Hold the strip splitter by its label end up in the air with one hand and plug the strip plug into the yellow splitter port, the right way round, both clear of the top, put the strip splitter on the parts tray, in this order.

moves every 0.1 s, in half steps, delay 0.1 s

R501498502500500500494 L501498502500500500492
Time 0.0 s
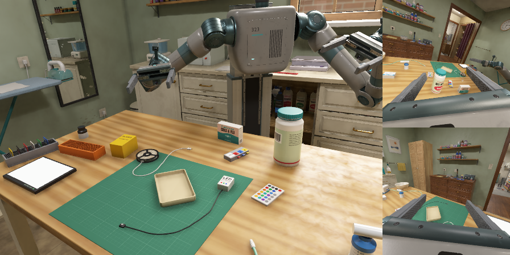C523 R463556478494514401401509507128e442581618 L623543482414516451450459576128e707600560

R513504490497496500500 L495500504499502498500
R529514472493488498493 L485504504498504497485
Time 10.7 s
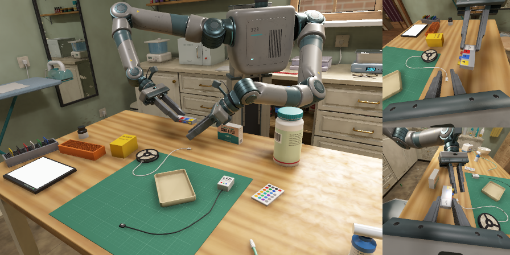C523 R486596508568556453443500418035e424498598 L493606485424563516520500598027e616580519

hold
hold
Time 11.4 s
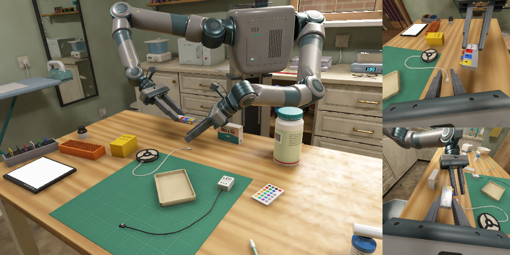C523 R486596508568556453443500418035e424498598 L492608485424563516520500598027e615580519

L492538503e493492498
L496540501e495492497
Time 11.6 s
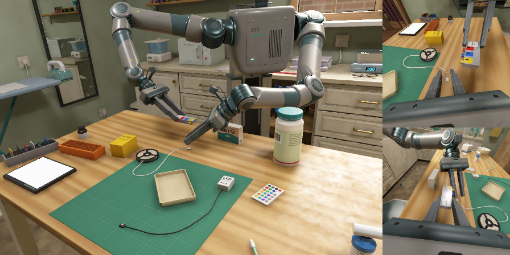C523 R486596508568556453443500418035e424498598 L491611485424563516521500598027e615579518

L498534501e495494497
L500526503e496494495
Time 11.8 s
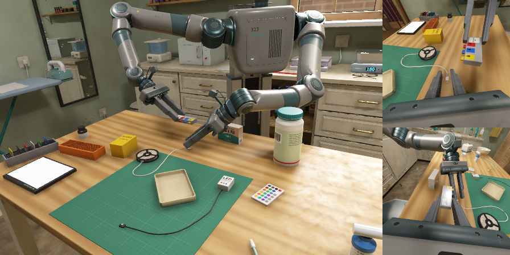C523 R486596508568556453443500418035e424498598 L491615485424563516521500598027e615579518

L501516502e498494497
L502510503
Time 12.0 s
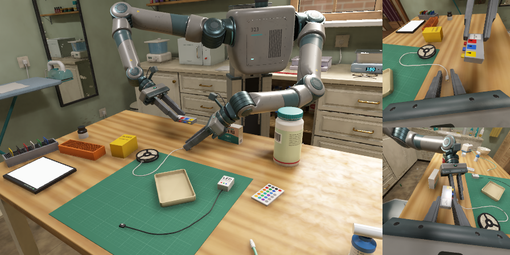C523 R486596508568556453443500418035e424498598 L491616485424563516521500598027e615578518

hold
hold
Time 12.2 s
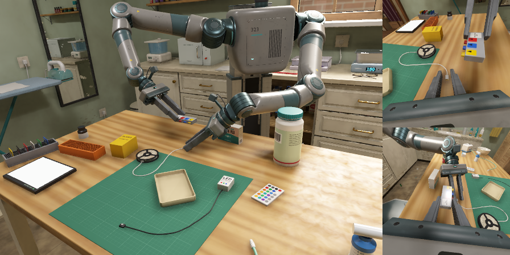C523 R486596508568556453443500418035e424498598 L491617485424563516521500598027e615578518

hold
L501502502500500497474
hold
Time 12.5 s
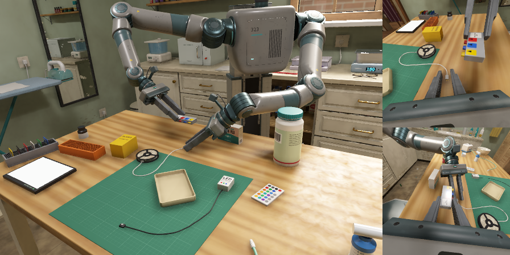C523 R486596508568556453443500418035e424498598 L491617485424562516521501598026e615578518

hold
hold
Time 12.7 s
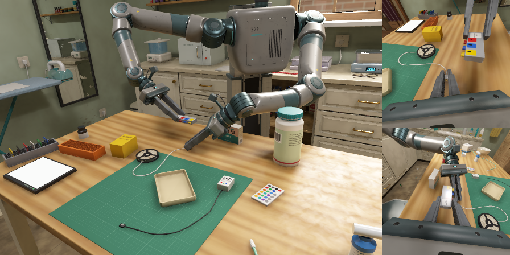C523 R486596508568556453443500418035e424498598 L491617485424563517521500598009e615578517

L501502502
hold
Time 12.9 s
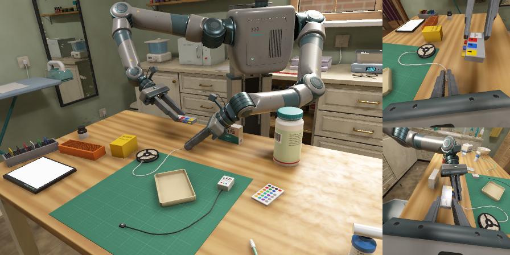C523 R486596508568556453443500418035e424498598 L491617485424563517521500598009e615578517

hold
R508500497498502501500 L506480495500500500500
R513500490498506501500 L510458487501496502500
R522502483500508500500 L516436475508486504500
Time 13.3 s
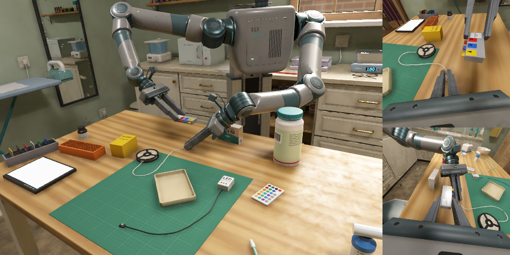C523 R486596508568556453443500418035e424498598 L491617485424563517521500598009e615578517

R525502477500512500500 L522430467514472504500
R529502475500512500500 L526440462521462507500
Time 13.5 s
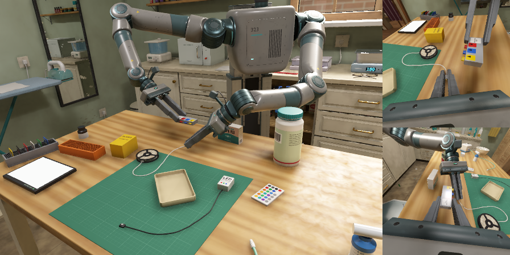C523 R488596506567556451441500419035e424499598 L491613483424563515519499598009e617576516

R530504474500514500500 L524452463523458507500
R530504474500514500500 L524464463526456507500
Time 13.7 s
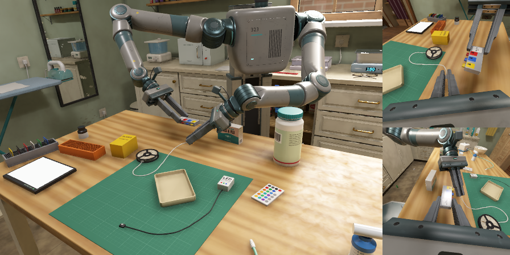C523 R490597504565556449439500421035e423500597 L493608480422561511510495599009e620576515

R530504474500514500500 L522472467526456507500
R529504472500512500500 L522478467525456506500
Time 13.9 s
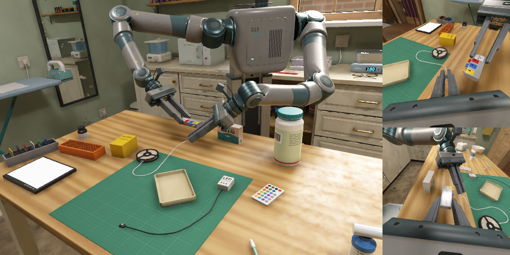C523 R492597502563556447436500423035e423502595 L495605477420559506499488599009e623576514

R532504472500512500500 L524480469523456507500
R530504471500512500500 L524484469523454507500
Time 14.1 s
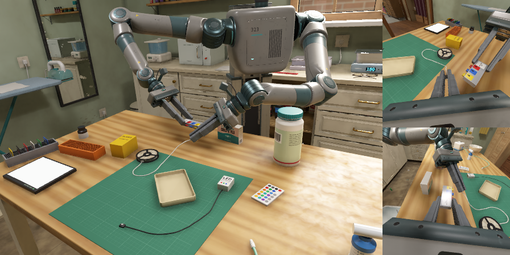C523 R494598500561557445433500425035e422504594 L497603474418558501487481597009e626578514

R530504471498514501500 L524486469523454507500
R532504472498514501500 L523486471525454506500e510528515
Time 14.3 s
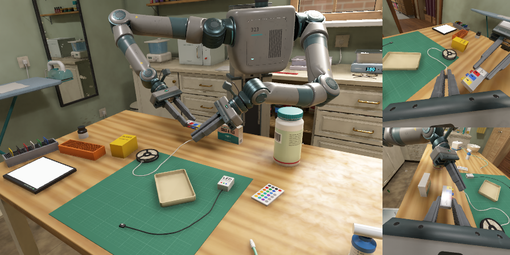C523 R496598497560557443431500428035e422506592 L499602471418557494476474594009e628579515

R530504474500514500500 L525488470525456506500
R529502475499512498500 L523488471523458507500
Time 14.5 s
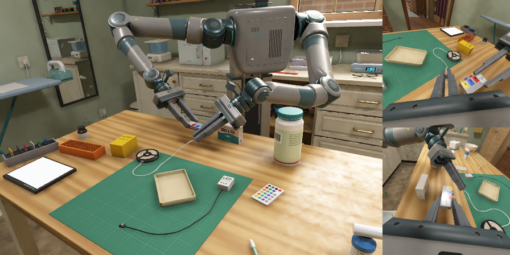C523 R499599495557557441428500430035e421509591 L500601469418556488465468588009e630581516

R525502477499512498500 L522490473521460507500
R521502481 L518490478517468505500
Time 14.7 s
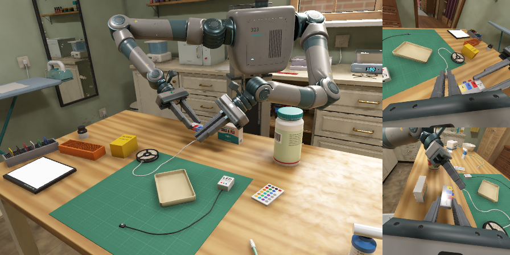C523 R501599493555557439426500433035e421511589 L502601467419556482456461581009e630584517

R517500486500508500500 L513492484514474504500
L510494490
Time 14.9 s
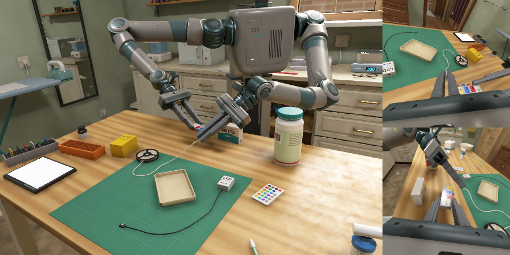C523 R502600491554556437424500435035e421514588 L503600464420555477449456574009e630585518

R508498497
hold
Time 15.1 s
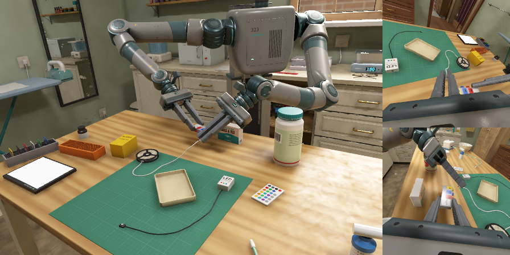C523 R504600490553556436423500436035e421516587 L504600463421555474445454570009e630586519

hold
hold
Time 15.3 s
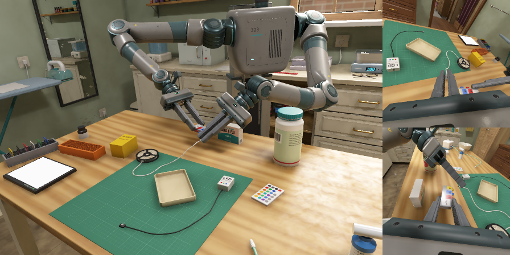C523 R504600490552556436423500437035e421516586 L504600463421555474444453569009e630586519

R501498502 L499498508492498493500
L496498511486498488500
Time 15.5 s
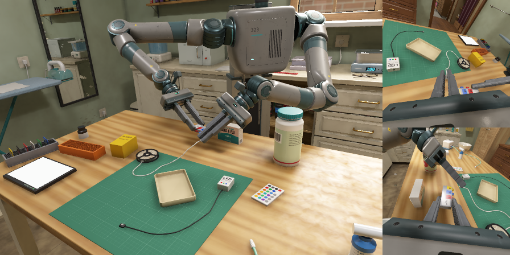C523 R504600490552556436423500437035e421516586 L504600463421555474444453569009e630586519

L492496516478496482500
L492496516471496477500
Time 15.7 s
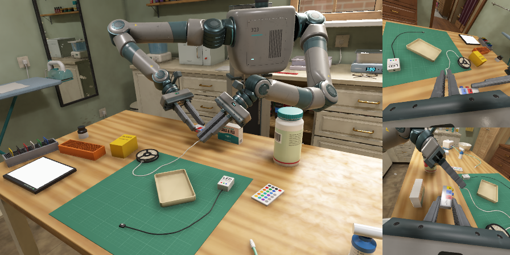C523 R504600490552556436423500437035e421516586 L504600464423557471442458570009e630586519

L492496519467494475500
L491496517467494475500
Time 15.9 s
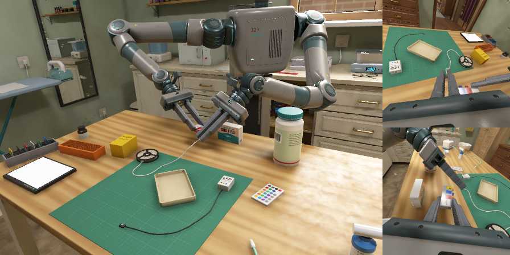C523 R504600490552556436423500437035e421516586 L503600465427559466439467572009e628586519

L489494519467494475500e474474490
L489494519467494475500e477460480
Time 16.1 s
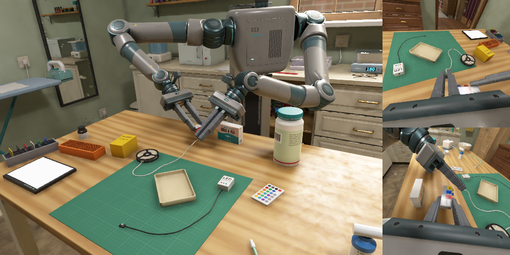C523 R504600490552556436423500437035e421516586 L502600466432561459436478574009e626585519

L491494517470496478500e480454475
L495496517475496481500e484458477
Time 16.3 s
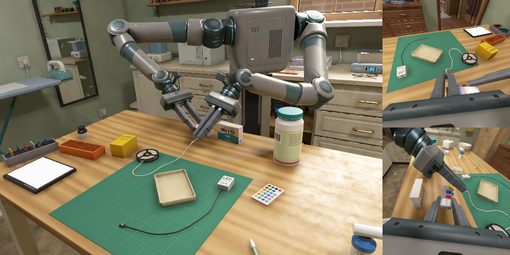C523 R504600490552556436423500437035e421516586 L501599467437561453434489574009e624582518

L500494513483498488500e492466481
L507494512e502474483
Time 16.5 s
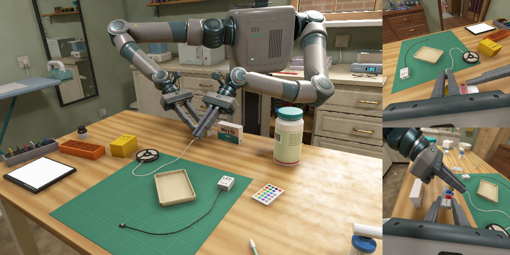C523 R504600490552556436423500437035e421516586 L501599468440561448433497574009e623579516

L510496510e507484489
L511498511
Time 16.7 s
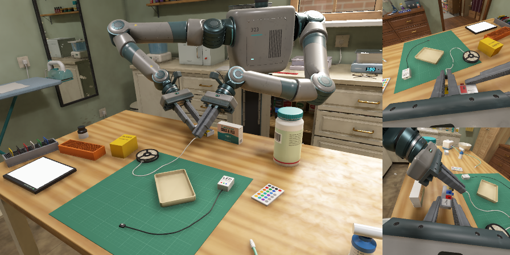C523 R504600490552556436423500437035e421516586 L501599469441560446432500574009e623577514

L510498510
L507498509
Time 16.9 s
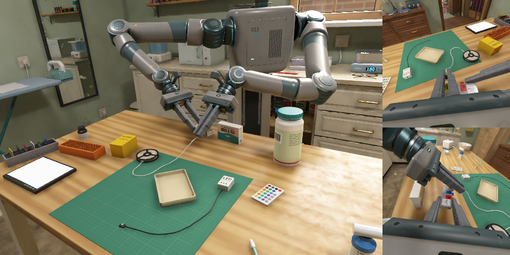C523 R504600490552556436423500437035e421516586 L502599470441560446432500574009e624576514

hold
hold
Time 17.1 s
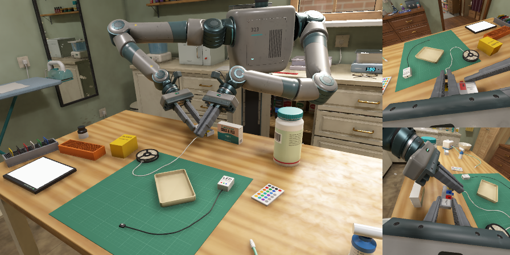C523 R504600490552556436423500437035e421516586 L502599470441560446433500574009e625576514

hold
L504498502
L507498502
hold
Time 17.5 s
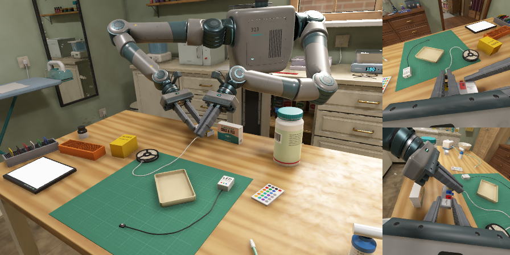C523 R504600490552556436423500437035e421516586 L503599470441560446433500574009e625576514

hold
hold
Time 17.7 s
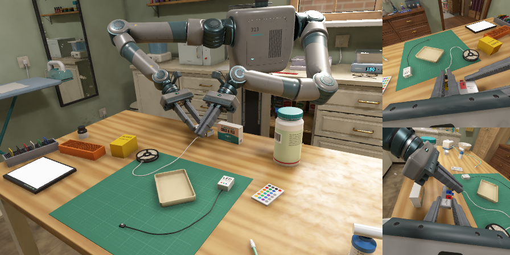C523 R504600490552556436423500437035e421516586 L503599470441560446433500574009e625576514

hold
L502498503
hold
L504500505
L506498508
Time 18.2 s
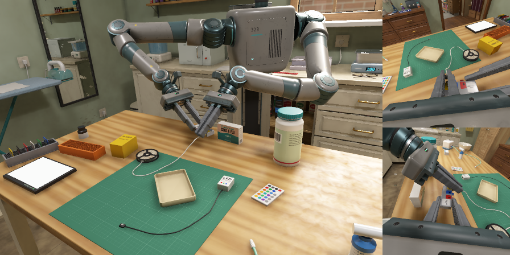C523 R504600490552556436423500437035e421516586 L503599471441560446433500574009e626577514

L509498508
L511498511
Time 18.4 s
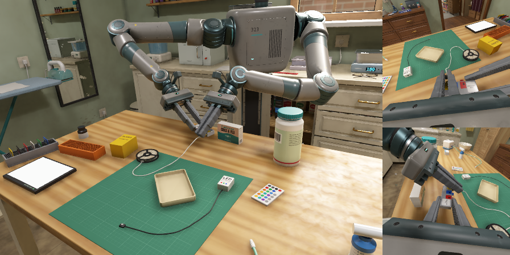C523 R504600490553556437423501436035e421516586 L504599471441560446433500574009e626577514

L514498512
L516498513
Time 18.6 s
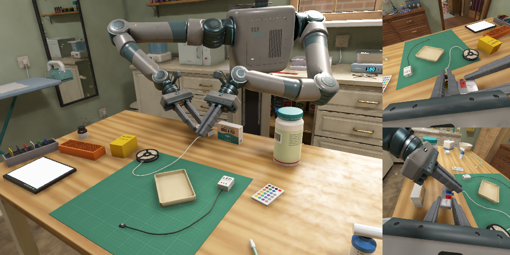C523 R504600490553556437423501436035e421516586 L504599471441560446433500574009e627577514

L517498515
L518498516
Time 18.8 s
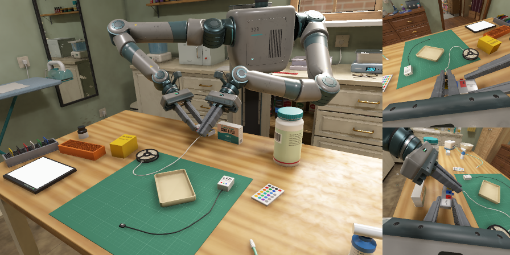C523 R505600490554556438424501435035e421515586 L505599472441560446433500574009e627578514

L516498518
L516498518
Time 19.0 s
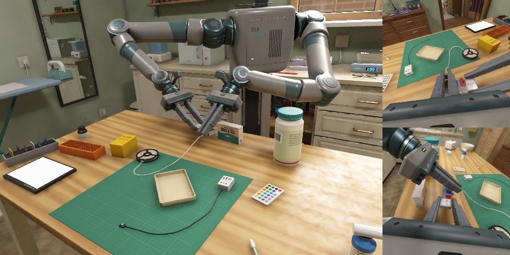C523 R505600491555556438425501434035e421515586 L506599473441560446433501574009e628578514

L514498514
L513498513
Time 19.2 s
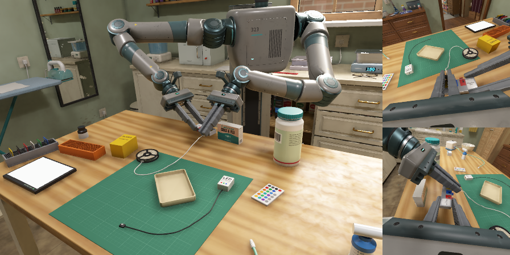C523 R505600491555556438425502434035e421515586 L507599473441559445432501574009e629579514

hold
hold
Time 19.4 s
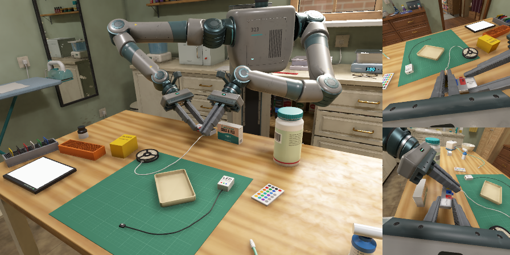C523 R505600491556556439425502434035e421515586 L507599473441559445432501574009e630579514

hold
L502498506
L497498502
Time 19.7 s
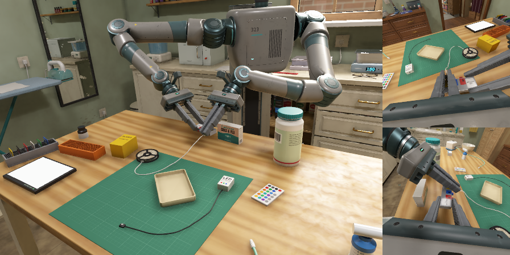C523 R505600491556556439425502434035e421515585 L507599473441559445432501574009e630579514

L492498496
L488498494
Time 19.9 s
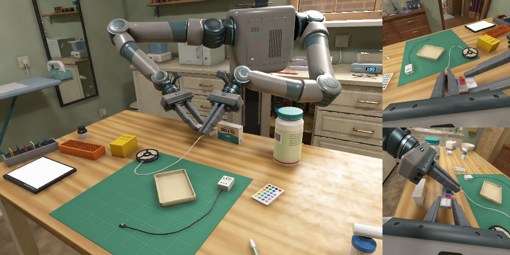C523 R505600491555556438425501434035e421515586 L507599473441560446433501574009e629579514

L489496493
L489496493
